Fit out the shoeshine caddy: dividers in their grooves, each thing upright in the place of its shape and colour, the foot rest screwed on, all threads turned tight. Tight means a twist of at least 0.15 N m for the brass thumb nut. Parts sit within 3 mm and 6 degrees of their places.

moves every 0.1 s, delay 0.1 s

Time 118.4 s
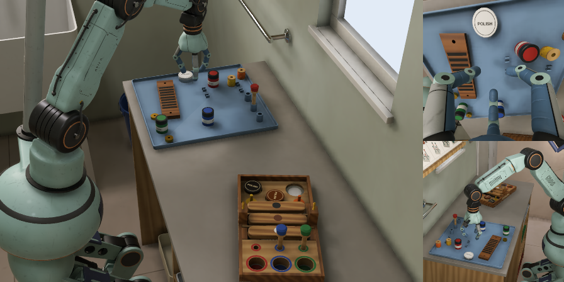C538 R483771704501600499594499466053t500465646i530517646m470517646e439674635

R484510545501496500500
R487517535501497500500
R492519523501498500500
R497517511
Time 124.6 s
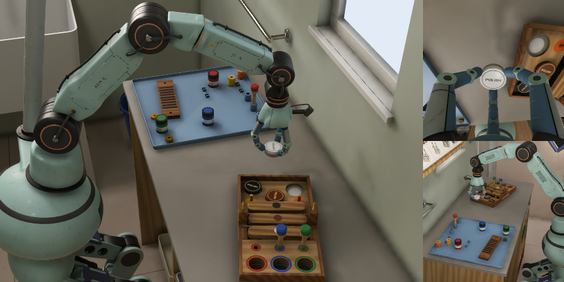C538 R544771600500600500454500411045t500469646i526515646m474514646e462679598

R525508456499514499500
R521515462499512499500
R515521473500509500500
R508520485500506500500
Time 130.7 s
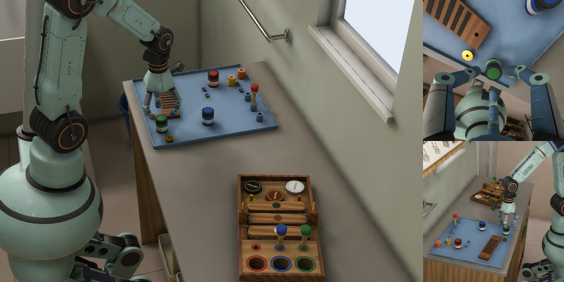C538 R461774649501600500530500405052t500466646i529517647m470517646e416655599

R500512500501500500500t500504499i495497499m505497499
R500510500t500500501i502501501m498501501
R500507500
hold
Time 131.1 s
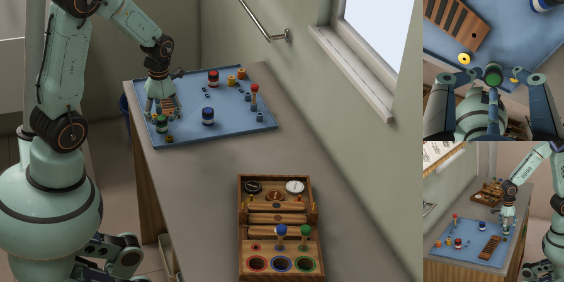C538 R461779649501600501530500405043t500469646i525514646m475514646e419655602

hold
R500500500
hold
Rt500506500i495497500m505498500
Rt500502500i498499500m501499500
Rt500505498i494496498m506497498
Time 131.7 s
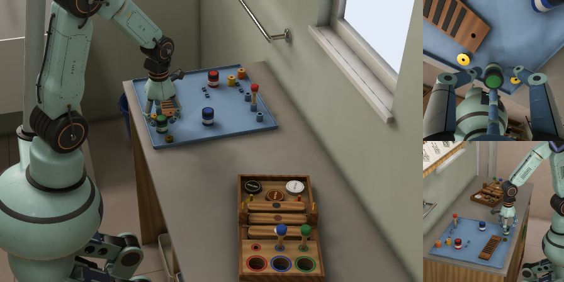C538 R461780649501600501530500405045t500470647i526515647m473515646e419656602

Rt500505500i496498500m504498500
Rt500504500
Rt500503501i502501501m498501501
Rt500501499i496498499m503498499
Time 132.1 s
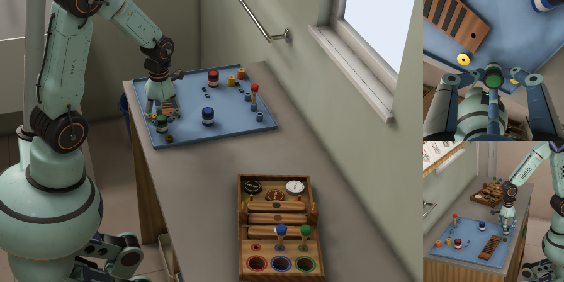C538 R461780649501600501530500405035t500475647i522513647m477513646e419656602

Rt500505497i491495496m509495496
R500499500t500509496i486492494m514492494
R500492499i488493494
R501485496m512494495
R504481482500498500500
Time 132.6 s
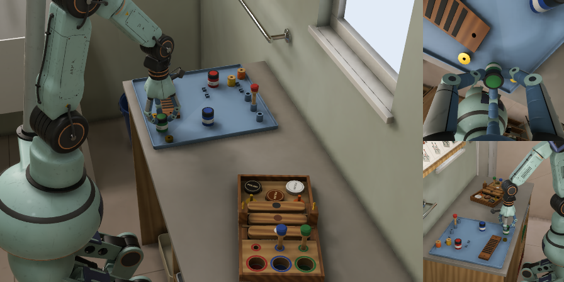C538 R461777649501600501531500405033t500476646i521512646m478512646e418655602

R508482466500497500500i489494495
R511488454499496500500
R512494448499495500500
R513497446499494500500
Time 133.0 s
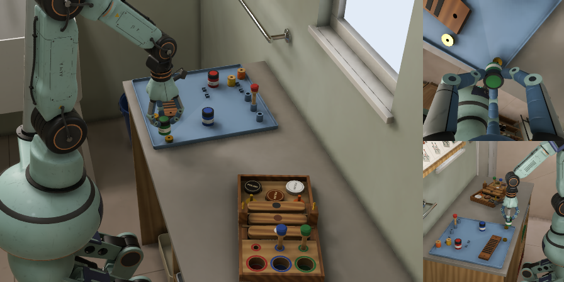C538 R465771633500600501535501406032t500476646i521512646m478512646e410653595

R513498447499494499500
R514499446498494499500
R514499446498493499500
R515499447499493500500
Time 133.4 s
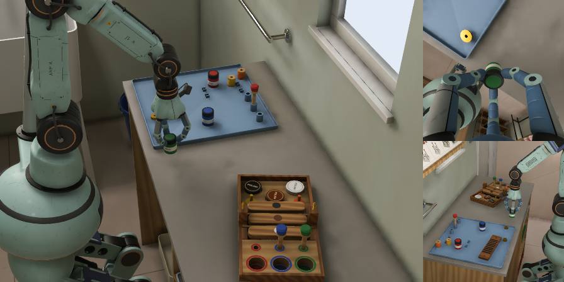C538 R471770609501600501544500410032t500476646i521512646m478512646e404653595

R515499446498493500500
R516499446498493499500
R517498447498492499500
R517499447498492500500
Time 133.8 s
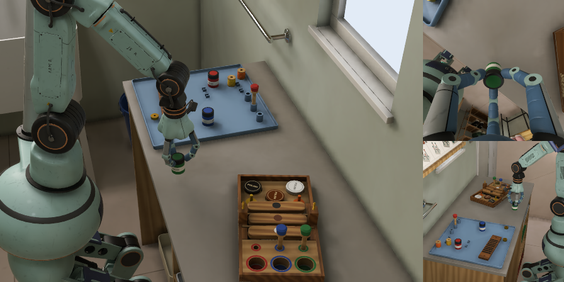C538 R478770585501600501553500415032t500476646i521512646m478512646e408653599

R518499447498492500500m511493495
R520499447498492499500
R520499447498492500500
R521499448499492500500
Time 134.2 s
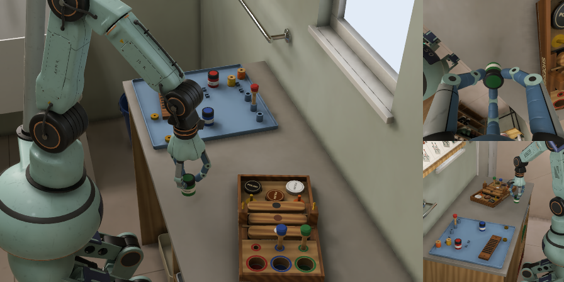C538 R486769562501600500563499423032t500476646i521512646m478512646e420655596

R523499449499492499500
R525499449498492499500
R526499449498492500500
R528499450499492500500
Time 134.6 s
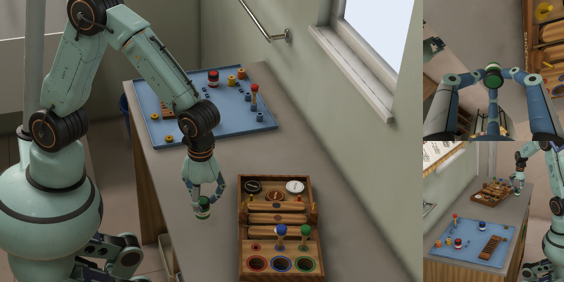C538 R495768540502600500572499431033t500476646i521512646m478512646e433660586

R530499452499493500500
R533499454498493499500
R536499457498493499500
R540499461499493499500
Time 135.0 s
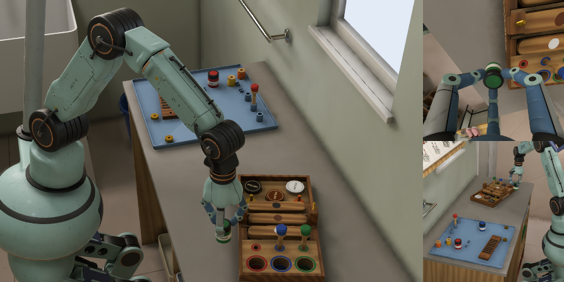C538 R509768520501600499579498439033t500476646i521512646m478512646e445668573

R543500465499493499500
R548499471499493499500
R551499479499494499500
R553499488499495499500
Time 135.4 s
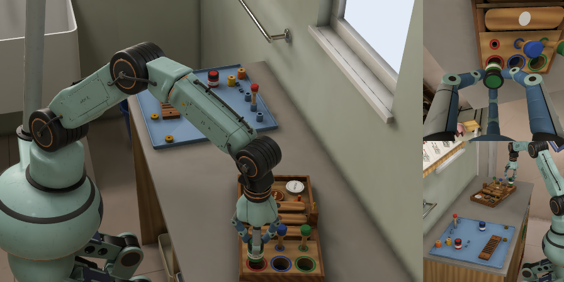C538 R528767506502600499585498448032t500476646i521512646m478512646e458683560

R552500496499495499500
R542502503499496499500t500509496i490494496
R532504507500497499500
R526504507500498499500
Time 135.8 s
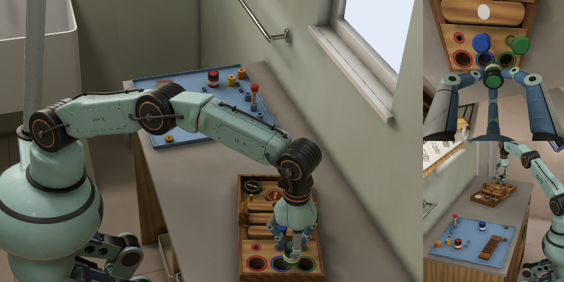C538 R548767505502600498588497453032t500476645i521512646m478512646e471705552

R519507505500498500500
R511511504
R505511502
R502505501e499497503
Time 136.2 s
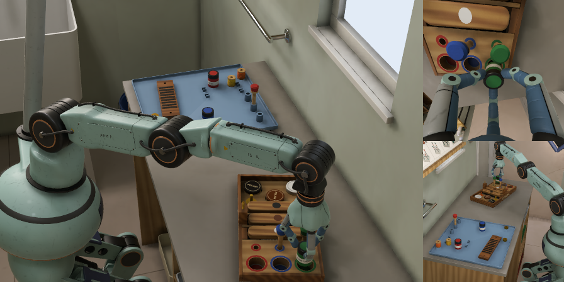C538 R554771507502600498589497455032t500476645i521512646m478512646e477726548

Re500496503
Re500505500
R500501500
hold
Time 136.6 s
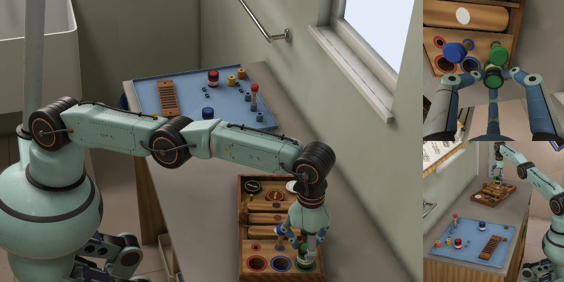C538 R555772507502600498589497455032t500476645i521512646m478512646e478727548

hold
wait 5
R501500499500499499500e497491503
R501502499500499497500
R499503500500499497500
